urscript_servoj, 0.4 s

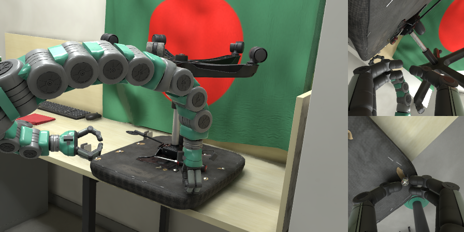R joints 13 19 14 12 -15 24 110, 647 -582 69, 0 0 -100, -79 -61 0, 12, tips 0 -16 129, 12 14 130, -12 12 130. L joints -9 17 -30 29 6 -30 -101, 681 -235 152, 58 -82 1, 58 42 70, 11, tips 0 15 130, 12 -13 131, -12 -14 131. Camera -406 -931 591, 90 36 -25, 39 -92 7
servoj([0.2329, 0.3360, 0.2407, 0.2073, -0.2610, 0.4220, 1.9151]) # right
rq_move(232) # right
set_thumb([0.000, -0.016, 0.129]) # right
set_index([0.012, 0.014, 0.130]) # right
set_middle([-0.012, 0.012, 0.130]) # right
servoj([-0.1590, 0.2914, -0.5160, 0.5124, 0.0974, -0.5291, -1.7569]) # left
rq_move(233) # left
set_thumb([0.000, 0.015, 0.130]) # left
set_index([0.012, -0.013, 0.131]) # left
set_middle([-0.012, -0.014, 0.131]) # left

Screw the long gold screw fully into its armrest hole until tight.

servoj([0.2931, 0.3359, 0.2039, 0.2137, -0.2215, 0.4160, 0.9488]) # right
rq_move(230) # right
set_thumb([0.000, -0.015, 0.129]) # right
set_middle([-0.012, 0.014, 0.130]) # right
set_index([0.012, -0.014, 0.131]) # left
